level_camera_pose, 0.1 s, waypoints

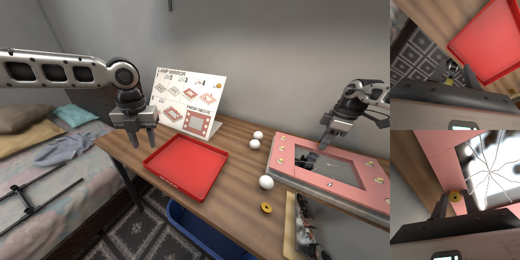R 502 338 386, 0 100 0, -65 0 -76, 38. L -161 274 311, 0 100 0, 100 0 3, 42. Base. Head 6 36. Camera 1176, 0 58 81, 100 0 0
R626584347500600500435500424038 L460569328500600500600500503042 B500500500 E500500

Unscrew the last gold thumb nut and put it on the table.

R626584347500600500402500481038 L460569327 E500497
